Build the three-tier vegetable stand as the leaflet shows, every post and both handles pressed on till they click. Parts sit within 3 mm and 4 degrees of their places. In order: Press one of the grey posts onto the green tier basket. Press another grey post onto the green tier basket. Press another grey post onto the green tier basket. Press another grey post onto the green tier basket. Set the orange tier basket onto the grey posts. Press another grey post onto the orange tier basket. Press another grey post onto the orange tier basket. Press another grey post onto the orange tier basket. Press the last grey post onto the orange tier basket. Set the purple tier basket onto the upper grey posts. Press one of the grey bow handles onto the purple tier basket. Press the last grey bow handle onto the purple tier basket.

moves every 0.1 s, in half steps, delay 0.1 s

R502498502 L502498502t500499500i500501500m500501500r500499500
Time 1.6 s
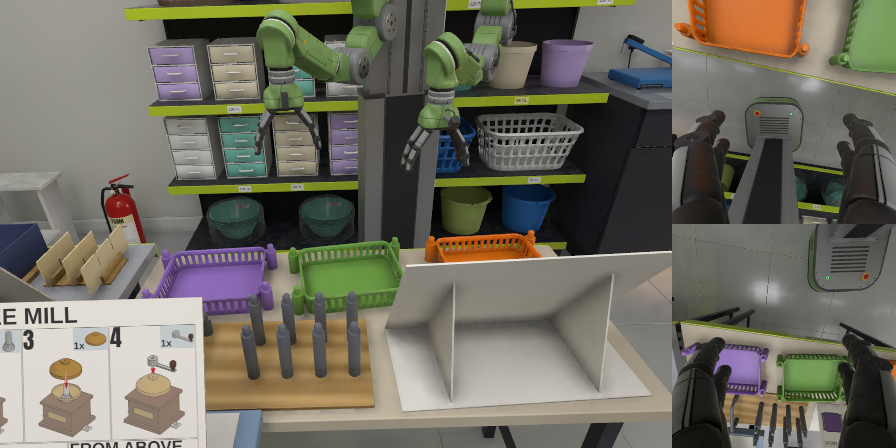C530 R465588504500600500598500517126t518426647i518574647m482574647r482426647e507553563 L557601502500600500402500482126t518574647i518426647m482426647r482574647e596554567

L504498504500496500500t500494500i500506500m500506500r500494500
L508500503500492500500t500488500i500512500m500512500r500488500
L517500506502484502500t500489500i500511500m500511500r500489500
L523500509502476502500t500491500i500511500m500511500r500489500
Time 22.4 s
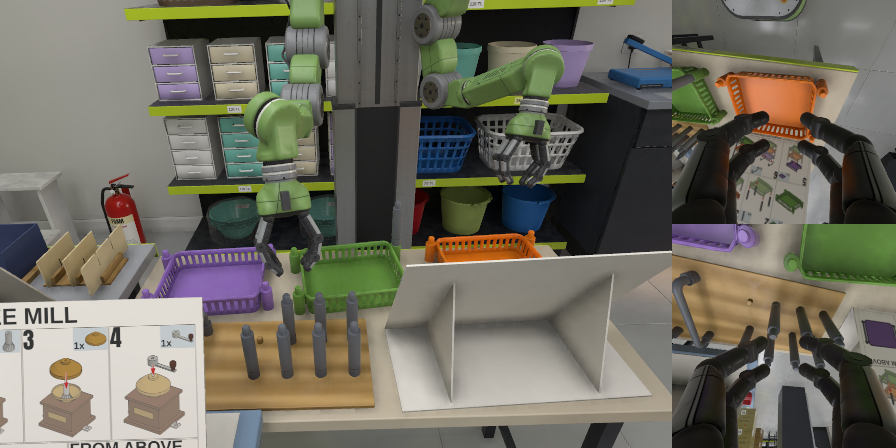C530 R473610407508594467598500522033t518475647i518525646m482525646r482475646e476564504 L600604479482594470598520504034t518525647i518475647m482475647r482525647e571570560

R491516490
hold
hold
hold
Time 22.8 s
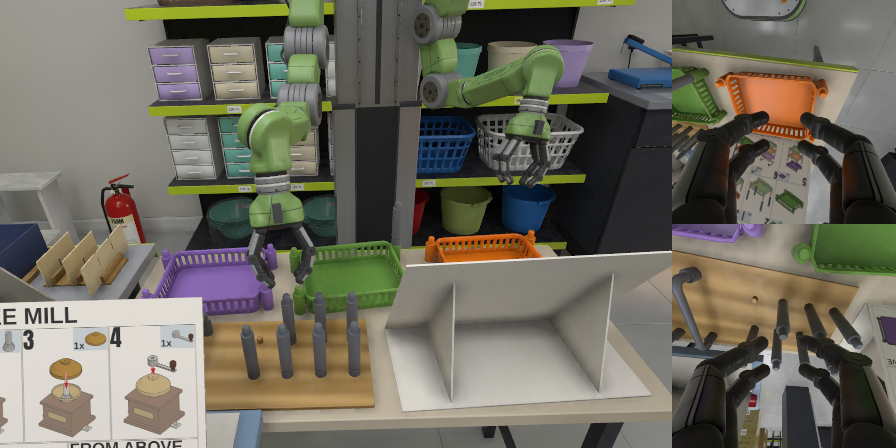C530 R471613404507594467598500520033t518475647i518525646m482525646r482475646e475563502 L600604480482594470598520504034t518525647i518475647m482475647r482525647e571570560

hold
hold
R500518494
R501538487498502500500t500502500i500498500m500498500r500502500e500494492
R501546487t500505499i500494499m500493499r500507499
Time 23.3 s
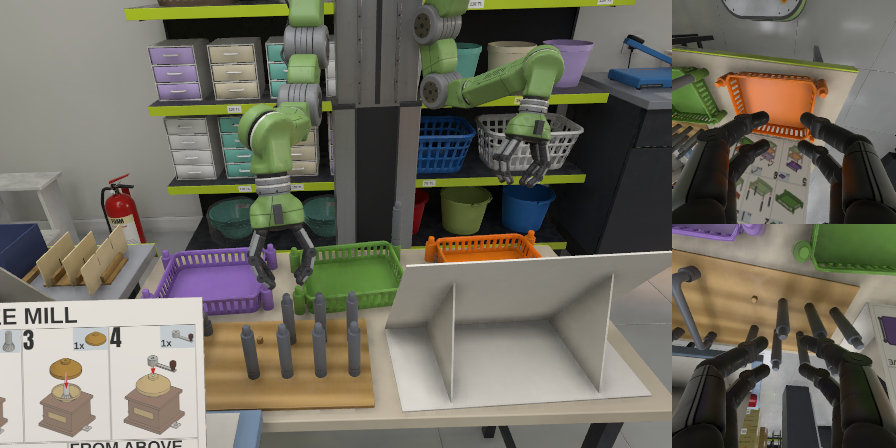C530 R471615404507594467598500520033t518475647i518525646m482525646r482475646e475563501 L600604480482594470598520504034t518525647i518475647m482475647r482525647e571570560

R503544487t500502500i500499500m500499500r500502500
R503540489t500506500i500495500m500495500r500505500
R501530489t500510501i500490501m500491501r500509501
R501518496t500506499i500491498m500491498r500509498
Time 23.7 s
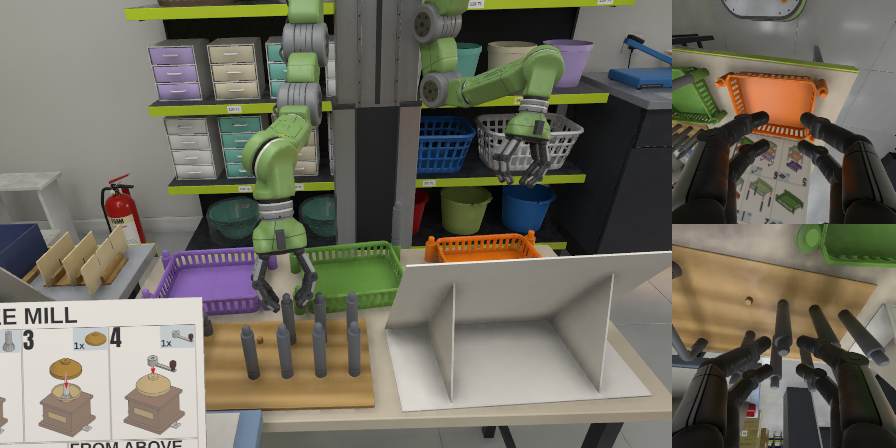C530 R471625400507594466598500519026t518480646i518522646m482521646r482479646e475562498 L600604479482594470598520504034t518525647i518475647m482475647r482525647e571569560

Rt500515493i500476490m500476490r500524490
Rt500525485i500463478m500466479r500534479
Rt500528483i500461475m500469479r500531479
Rt500529484i500460475m500471481r500529481
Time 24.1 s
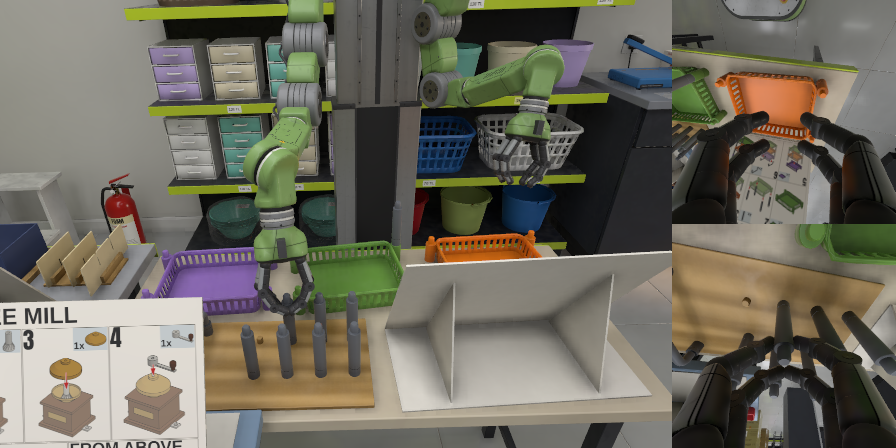C530 R471628400507594466598500519014t519485646i518516646m482505642r482495642e475562498 L600604480482594470598520504034t518525647i518475647m482475647r482525647e571569560

hold
hold
R500478502i500459474
R500458506
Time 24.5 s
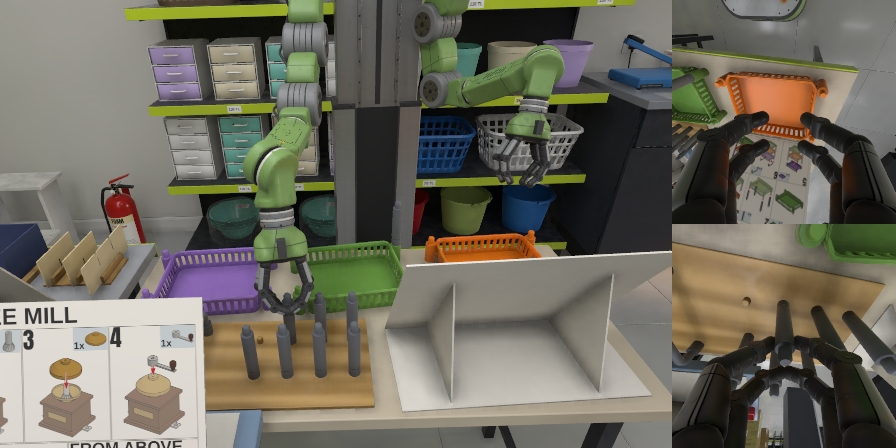C530 R471627400507594466598500519014t519486645i518516646m482505642r482495642e475562498 L600604479482594470598520504034t518525647i518475647m482475647r482525647e571569560

R500448523500502500500
R499448544500504500500
R497446563502506500500
R497450577502508500500
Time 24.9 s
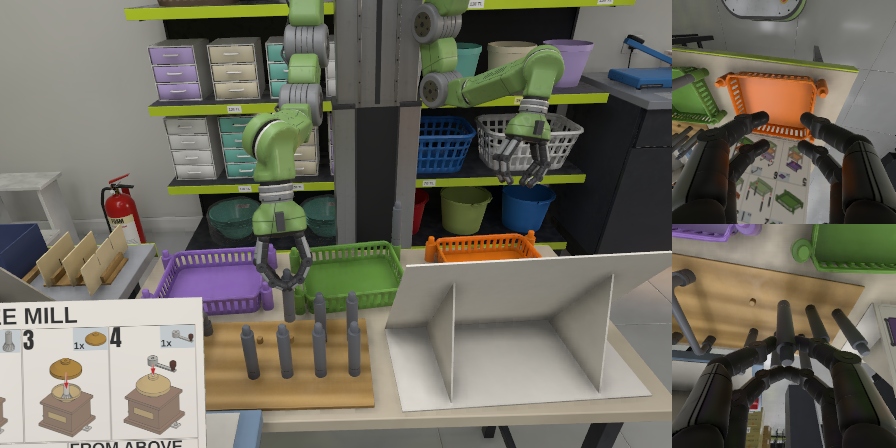C530 R471616406506594465599500517011t519487645i518515645m482505642r482495642e476563503 L600604479482594470598520504034t518525647i518475647m482475647r482525647e571569560

R495460586500506500500
R496474592502506500500
R497488594502506500500
R495498596502506500500
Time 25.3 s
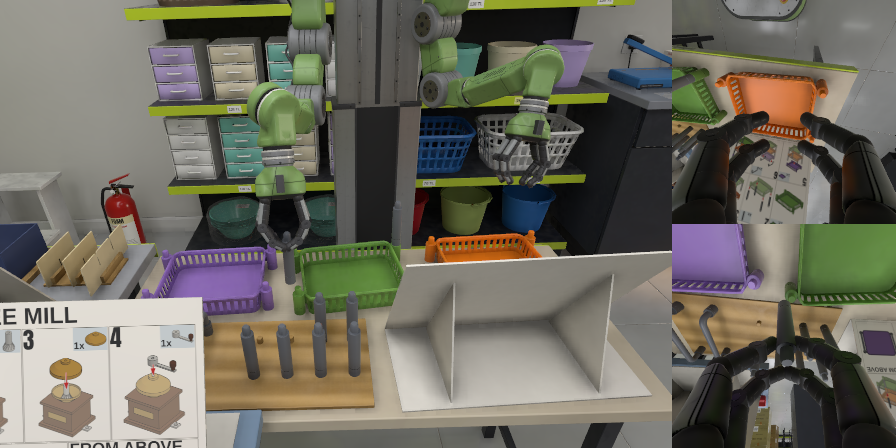C530 R470608425504594465599500512011t519488645i518515645m482505642r482495642e477568519 L600604480482594470598520504034t518525647i518475647m482475647r482525647e571569560

R494500598502506500500
R495500596502506500500
R496502592502506500500
R496502583502506500500
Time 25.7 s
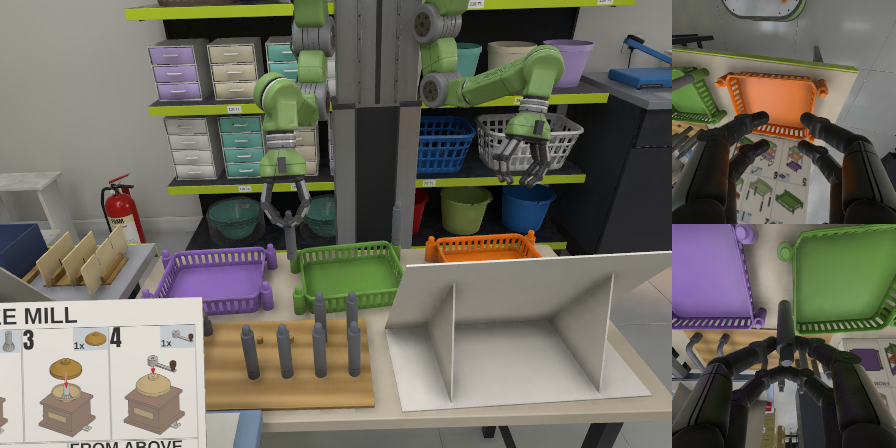C530 R469608445503594465600500507011t519488645i518515645m482505642r482495642e479570538 L600604480482594470598520504034t518525647i518475647m482475647r482525647e571569560

R497510561
R498518533500502500500
R499514513
hold
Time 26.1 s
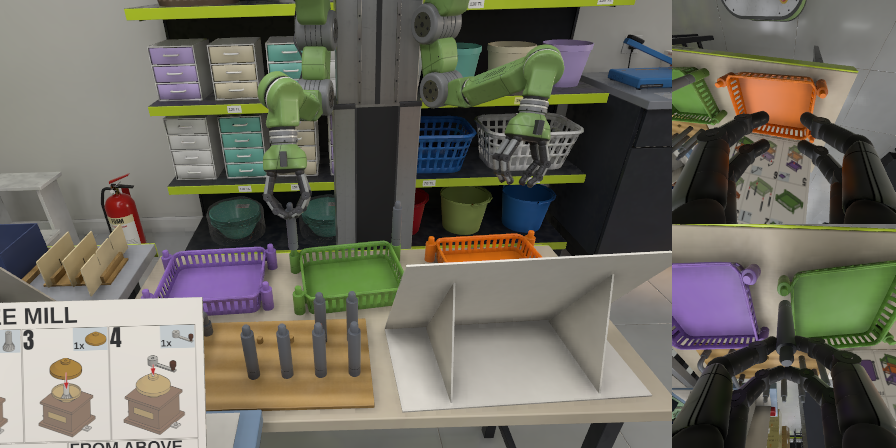C530 R468611456502594465600500505011t519488645i518515645m482505642r482495642e482570551 L600604480482594470598520504034t518525647i518475647m482475647r482525647e571569560

hold
hold
R499502513
R498502523
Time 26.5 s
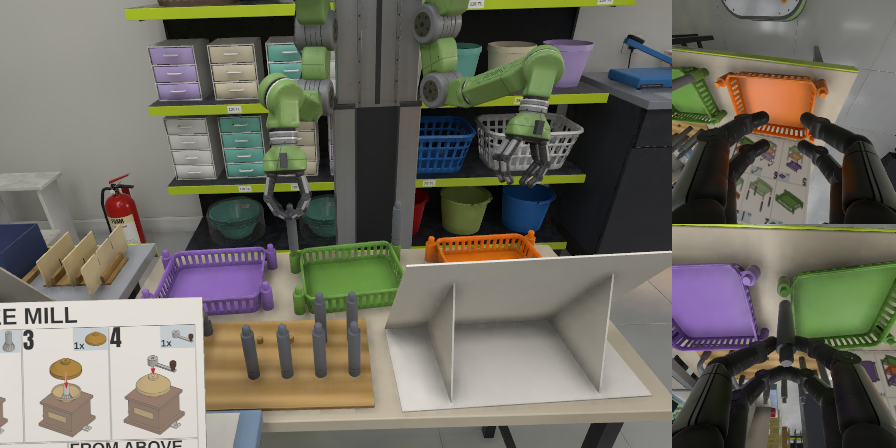C530 R468611456502594465600500505011t519488645i518515645m482505642r482495642e482571552 L600604479482594470598520504034t518525647i518475647m482475647r482525647e571569560

R498502523
R498502515
R500504508
R500504502t500526486
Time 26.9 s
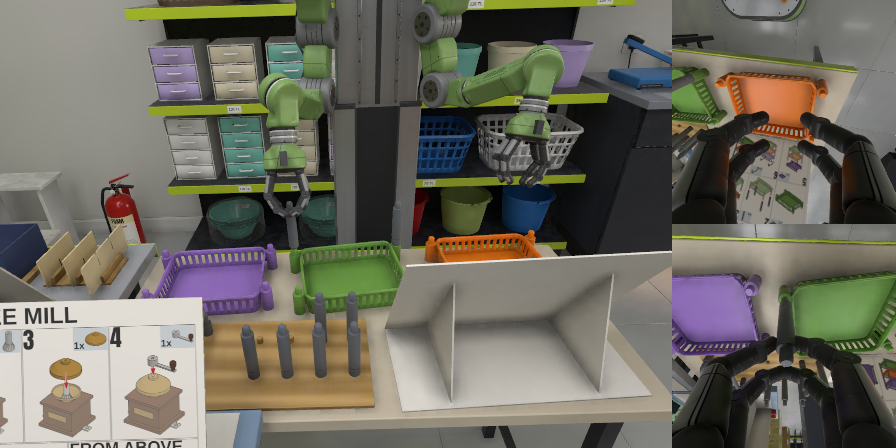C530 R468612460502594465600500505011t519488645i518515645m482505642r482495642e483570555 L600604480482594470598520504034t518525647i518475647m482475647r482525647e571569560

R500510500
R498516500
R499516502
R500516502
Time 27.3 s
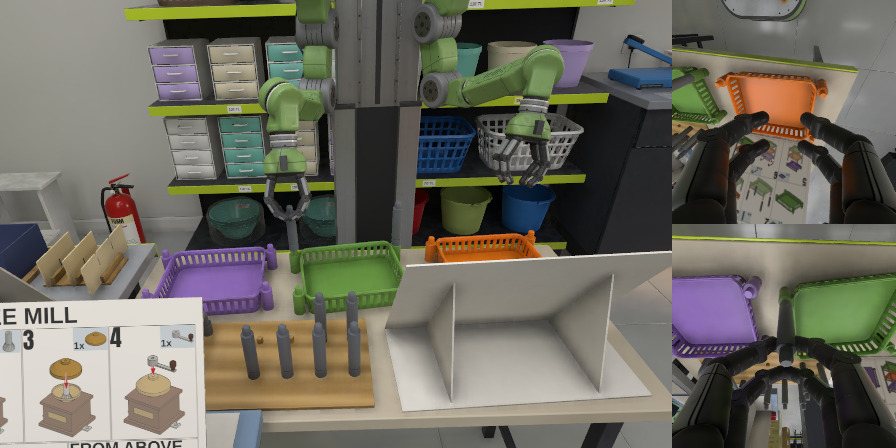C530 R468614460502594465600500505011t518488645i518515645m482505642r482495642e483571556 L600604480482594470598520504034t518525647i518475647m482475647r482525647e571569560

hold
R500502502
hold
hold
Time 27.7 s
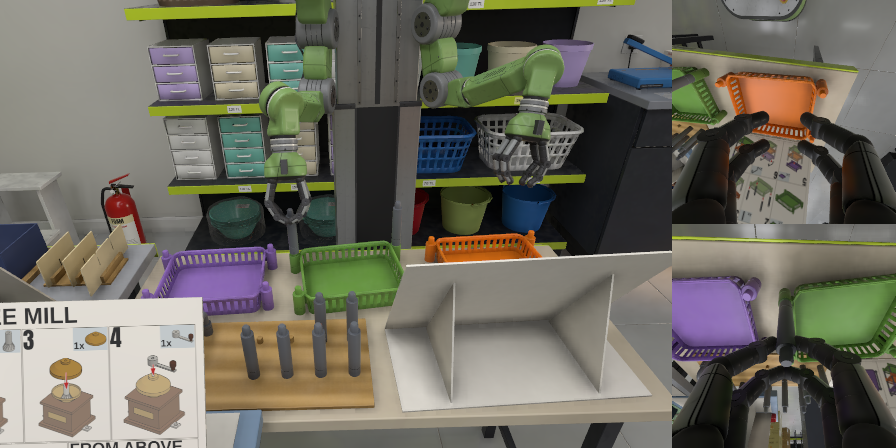C530 R468616460502594465600500505011t518488645i518515645m482505642r482495642e483571556 L600604480482594470598520504034t518525647i518475647m482475647r482525647e571569560

R500504502
R500510500
R500514500
R500516500
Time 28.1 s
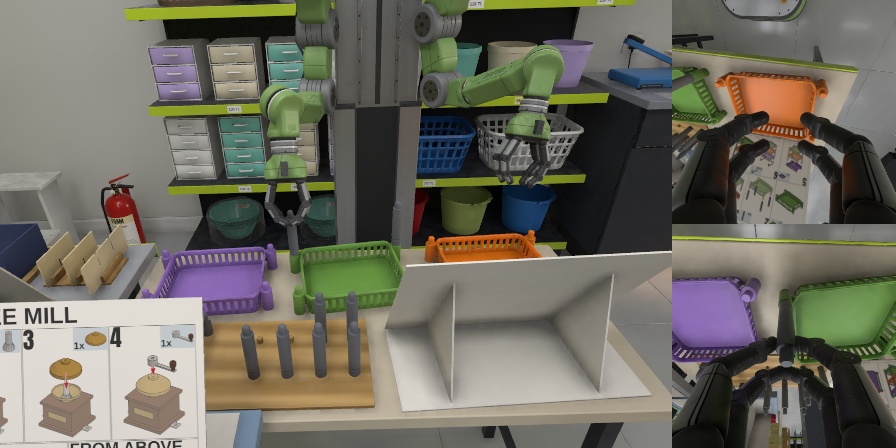C530 R468617460502594465600500505011t518488645i518515645m482505642r482495642e483571557 L600604480482594470598520504034t518525647i518475647m482475647r482525647e571569560

R500520502
R500524502
R500526500
R500530500
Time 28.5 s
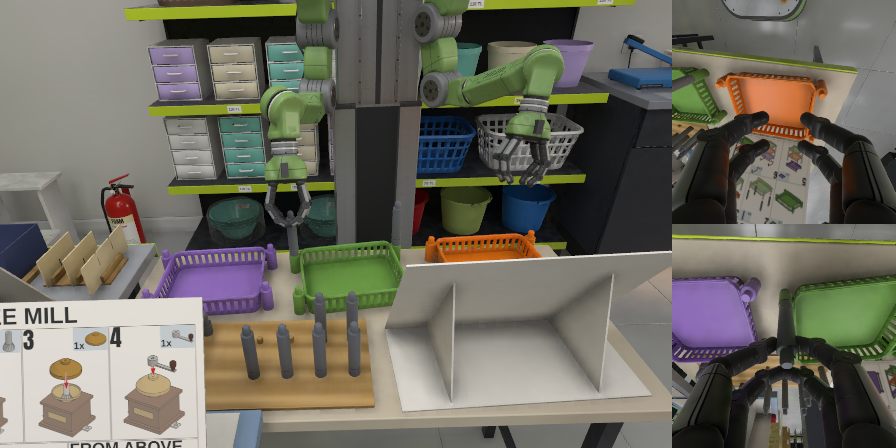C530 R468618460501593464600500505011t518488644i518516645m482505642r482495642e483571556 L600604480482594470598520504034t518525647i518475647m482475647r482525647e571569560

hold
hold
R500512502
R501498504
R500492502
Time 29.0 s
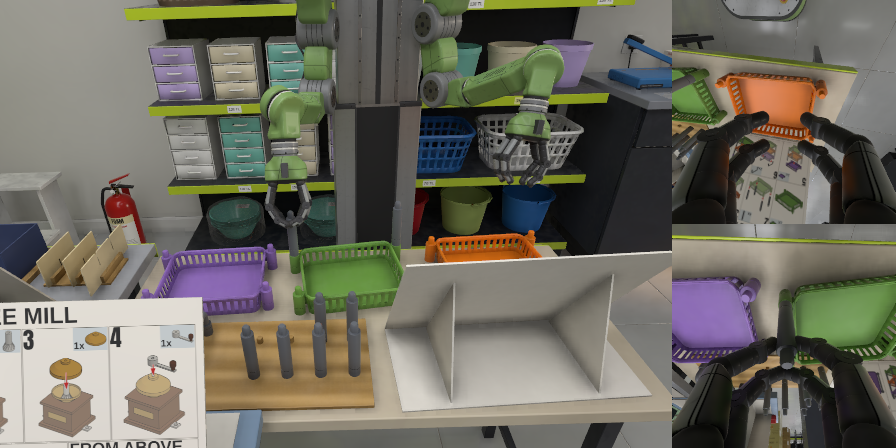C530 R468618460502594465600500505012t518488645i518516645m482505642r482495642e483571556 L600604480482594470598520504034t518525647i518475647m482475647r482525647e571569560

R500488500500500500500t500527485
hold
hold
R501496504
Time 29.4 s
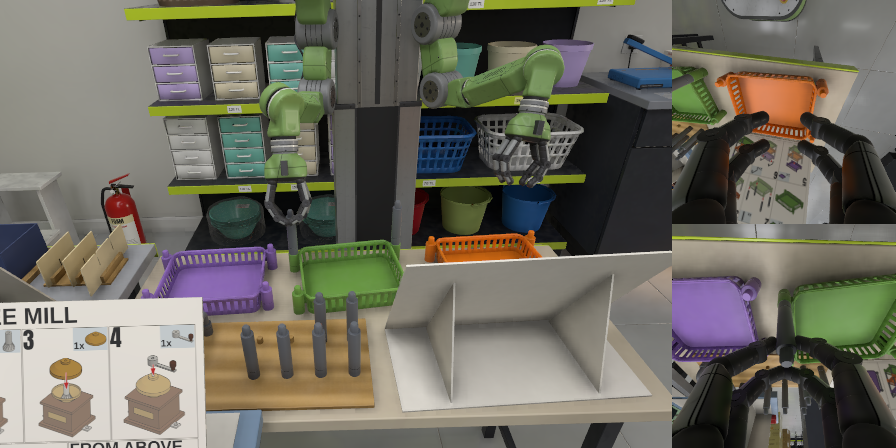C530 R468617460501594466600500505013t518487645i518517646m482505642r482495642e483571556 L600604479482594470598520504034t518525647i518475647m482475647r482525647e571569560

hold
hold
R498504500t500525486i500460476m500474483r500526483
R498510500t500512495i500480492m500487494r500513494
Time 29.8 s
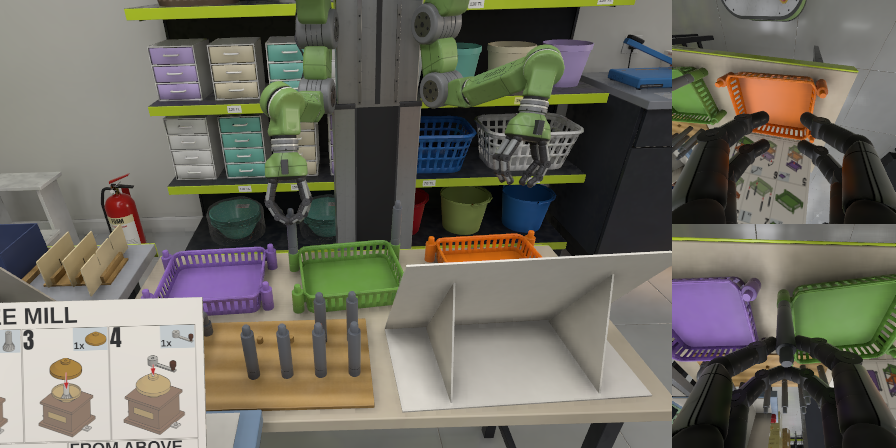C530 R468616460501594465600500505014t518487645i518517646m482505642r482495642e483571556 L600604480482594470598520504034t518525647i518475647m482475647r482525647e571569560

R500508502t500500499i500499500m500499500r500501500
Rt500499500i500501500m500501500r500499500
Ri500501500m500501500r500499500
Rt500499499i500502499m500501499r500499499
